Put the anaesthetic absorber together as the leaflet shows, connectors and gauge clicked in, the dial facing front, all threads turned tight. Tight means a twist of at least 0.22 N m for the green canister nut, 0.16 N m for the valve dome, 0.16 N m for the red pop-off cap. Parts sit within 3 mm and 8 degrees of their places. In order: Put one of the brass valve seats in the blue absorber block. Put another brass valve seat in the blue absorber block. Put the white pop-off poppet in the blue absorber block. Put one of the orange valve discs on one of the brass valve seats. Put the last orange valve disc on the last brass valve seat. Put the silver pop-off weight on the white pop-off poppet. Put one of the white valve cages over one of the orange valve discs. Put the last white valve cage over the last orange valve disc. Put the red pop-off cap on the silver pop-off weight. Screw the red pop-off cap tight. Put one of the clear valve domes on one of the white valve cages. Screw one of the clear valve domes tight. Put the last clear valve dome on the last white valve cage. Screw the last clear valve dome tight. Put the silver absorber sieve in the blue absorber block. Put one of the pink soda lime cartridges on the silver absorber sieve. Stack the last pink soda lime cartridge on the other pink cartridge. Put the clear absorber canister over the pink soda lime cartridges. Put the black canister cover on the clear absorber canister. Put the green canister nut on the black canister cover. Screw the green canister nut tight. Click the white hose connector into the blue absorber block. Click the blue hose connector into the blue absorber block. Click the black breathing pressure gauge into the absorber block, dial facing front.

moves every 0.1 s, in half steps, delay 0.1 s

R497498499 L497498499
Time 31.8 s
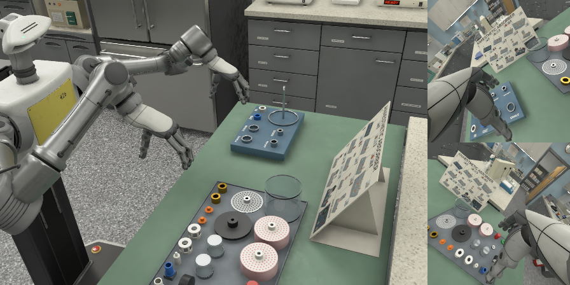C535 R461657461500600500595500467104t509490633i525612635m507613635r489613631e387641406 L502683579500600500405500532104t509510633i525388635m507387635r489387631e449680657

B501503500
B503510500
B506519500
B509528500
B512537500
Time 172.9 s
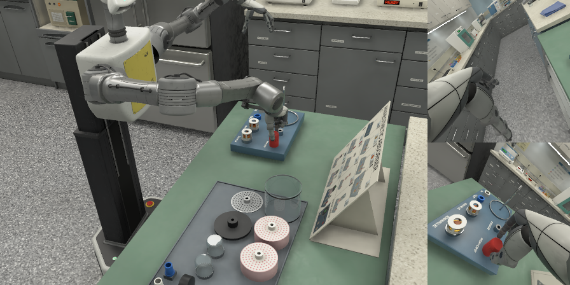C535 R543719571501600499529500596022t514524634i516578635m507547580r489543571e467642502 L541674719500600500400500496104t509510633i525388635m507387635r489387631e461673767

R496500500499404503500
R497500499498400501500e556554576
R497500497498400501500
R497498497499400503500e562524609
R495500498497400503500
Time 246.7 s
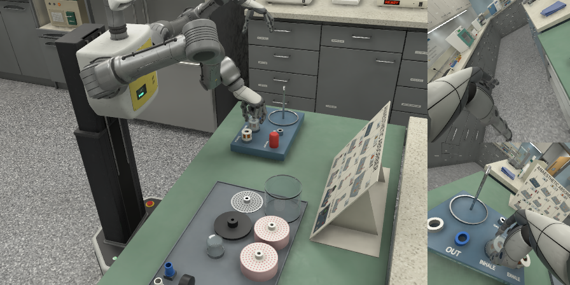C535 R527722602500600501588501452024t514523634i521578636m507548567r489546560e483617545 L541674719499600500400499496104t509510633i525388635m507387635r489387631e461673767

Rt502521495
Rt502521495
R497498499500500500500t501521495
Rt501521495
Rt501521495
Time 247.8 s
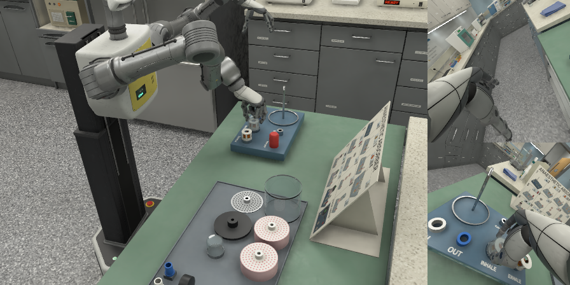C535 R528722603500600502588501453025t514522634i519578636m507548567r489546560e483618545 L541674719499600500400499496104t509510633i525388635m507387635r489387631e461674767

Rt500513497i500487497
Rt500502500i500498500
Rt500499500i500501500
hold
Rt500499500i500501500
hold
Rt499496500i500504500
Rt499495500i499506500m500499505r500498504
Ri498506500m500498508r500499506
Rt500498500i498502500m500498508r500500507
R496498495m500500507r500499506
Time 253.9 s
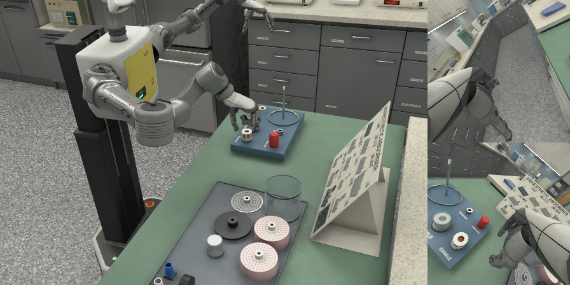C535 R515704556500600500599500488032t513518634i516584635m507547580r489543572e444648481 L541674719499600499400499496104t509510633i525388635m507387635r489387631e461674767

R471498393500472500500
R472498394500472500500
R472498394500474500500
R471500393500474500500
R471498393502472499500
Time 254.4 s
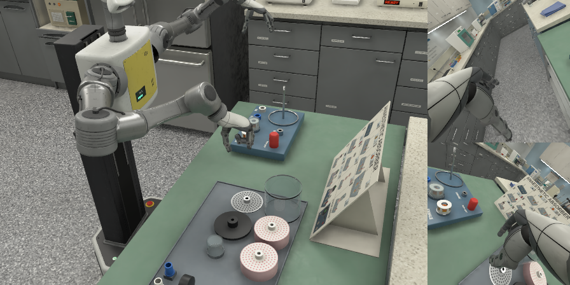C535 R507704527500600499599500514032t513518634i516584635m507547580r489543572e411642470 L541674719499600499400499496104t509510633i525388635m507387635r489387631e461674767

R471498393502472499500
R472498394500474500500
R472500394498474501500
R471500393498472501500
R471498393499472503500
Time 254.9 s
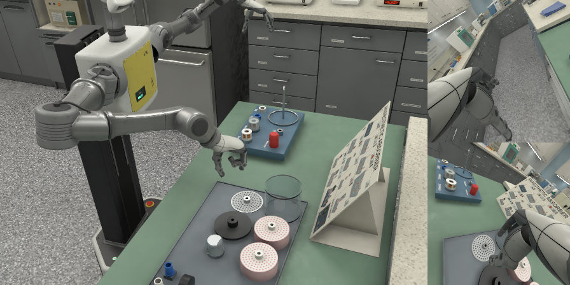C535 R500705498500600500592500539032t513518634i516584635m507547580r489543572e392636470 L541674719499600500400499496104t509510633i525388635m507387635r489387631e461674767

R472500394499472503500e490492502
R473502396500472500500
R471506397500470500500
R472514399499470503500
R475522406499474503500
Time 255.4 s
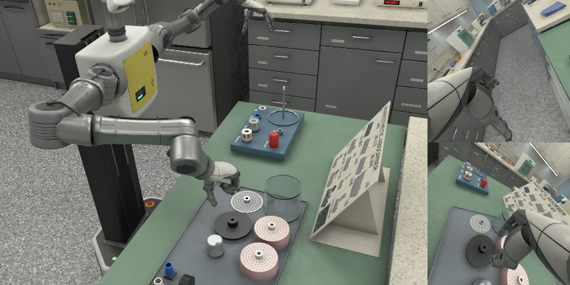C535 R492706469501600501578499562032t513518634i516584635m507547580r489543572e392637470 L541674719500600500400500496104t509510633i525388635m507387635r489387631e461674767

R477532416499476503500
R481540436499478503500
R486546458499482503500
R492544477498486501500e532518499
R495536493498492501500e523514499
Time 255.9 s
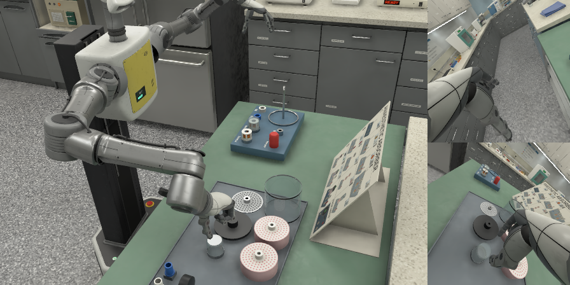C535 R488717453500600501565499576032t513518634i516584635m507547580r489543572e400644469 L541674718500600500400500496104t509510633i525388635m507387635r489387631e461674767

R497518499498496501500
hold
hold
hold
R499498503
hold
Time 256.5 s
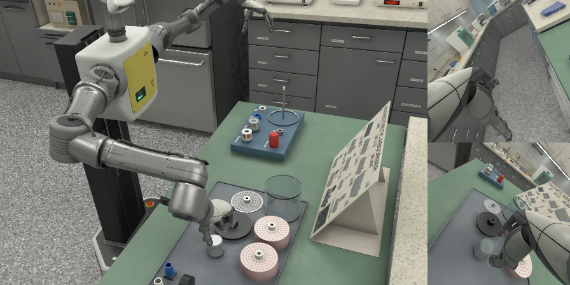C535 R488719452500600500564500577032t513518634i516584635m507547580r489543572e401645469 L541674719499600500400499496104t509510633i525388635m507387635r489387631e461674767

R495508504
R489524511
R488534512
R491534508
R493530505
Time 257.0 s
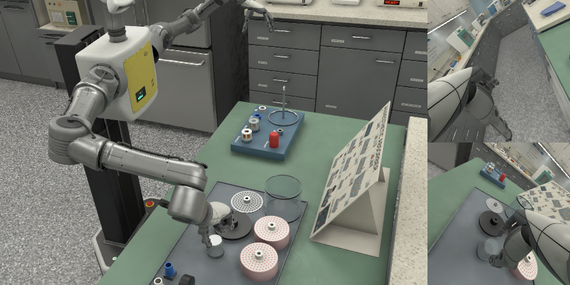C535 R486725454500600500564500577032t513518634i516584635m507547580r489543572e400647468 L541674719499600500400499496104t509510633i525388635m507387635r489387631e461674767

R496524502
R498516501
R498506501
hold
hold
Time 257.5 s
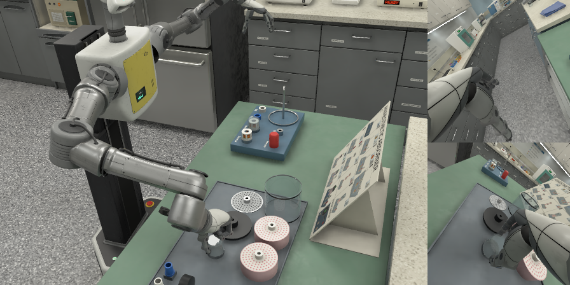C535 R486730455500600500564500577032t513518634i516584635m507547580r489543572e400649468 L541674719499600500400499496104t509510633i525388635m507387635r489387631e461674767

hold
hold
R499498503
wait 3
Rt501503500i500497500
Rt501505500i500496500
Ri500496500
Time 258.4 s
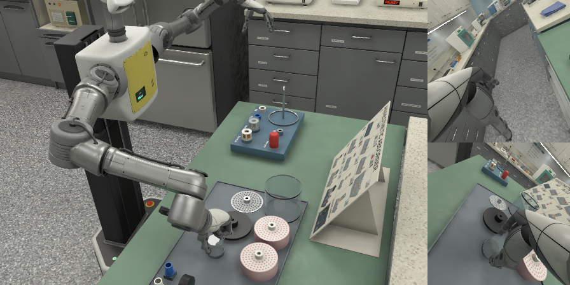C535 R486730455500600500564500577030t513519634i516582635m507547580r489543572e400649468 L541674719499600500400499496104t509510633i525388635m507387635r489387631e461674767

Rt500499500i500499500
Rt500503500i500496500m500500499r500500499
Rt500508499i500492499m500500497r500500497
Rt501512498i501489498m500500496
Rt500511498r500500497
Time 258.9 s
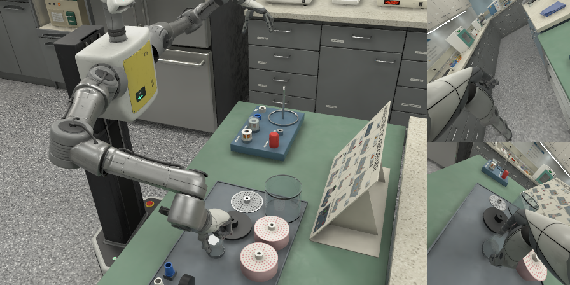C535 R486730455500600500564500577027t514521634i516580635m507547578r489543570e400649468 L541674719499600500400499496104t509510633i525388635m507387635r489387631e461674767

R499480503498496501500t501513498i502488498m500500497r500500497
R500450504498490501500t500512498m500500497r500500497
R503424516500482500500t501512498m500500497r500500497
R506412534500472500500t501512498m500500497r500501497e509472505
R511414556500466500500t501512498m500500497r500501497e518470506
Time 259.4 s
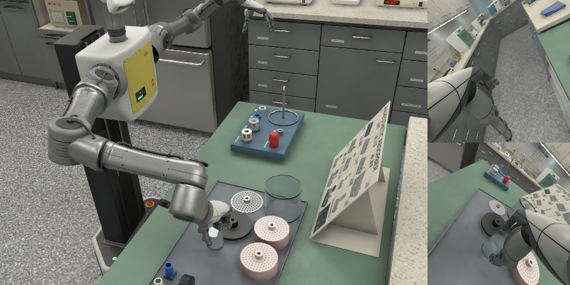C535 R487719457500600500556500583026t514521634i517580635m507547574r489544565e400644469 L541674719500600500400500496104t509510633i525388635m507387635r489387631e461674767

R517426575501464502500t501512498m500500497r500501497
R520446592501464502500t501512498m500500497r500501497
R524462601503464501500t501512498m500500497
R523478605503464501500t501512498m500501498r500501498
R524486607502464499500t501512498r500502499e549496507
